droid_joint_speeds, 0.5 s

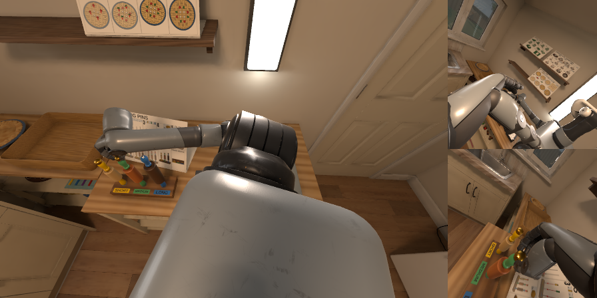R joints 12 45 -21 112 29 -69 30, 579 -267 305, 0 1 -100, 100 10 0, 19, tips 17 29 123, 25 65 124, 6 64 124, -14 43 56. L joints 16 60 68 114 -38 102 -105, 168 294 835, -27 -93 -24, -96 28 -1, 96, tips 17 13 122, 29 -106 123, 6 -107 125, -18 -107 121. Torso joints 870. Base. Head -71 54. Camera 73 -69 835, 19 -56 -81, -95 -32 0

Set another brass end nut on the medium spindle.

[0.03, -0.15, -0.05, -0.02, -0.38, -0.25, 0.48, 0.95, 0.000, 0.000, 0.000, 0.000, 0.000, 0.000, 0.000, 0.000, 0.000, 0.000, 0.000, 0.000, 0.00, 0.00, 0.00, 0.00, 0.00, 0.00, 0.00, 0.00, 0.000, 0.000, 0.000, 0.000, 0.000, 0.000, 0.000, 0.000, 0.000, 0.000, 0.000, 0.000, 0.000, 0.000, 0.000, 0.000, 0.00, 0.00]
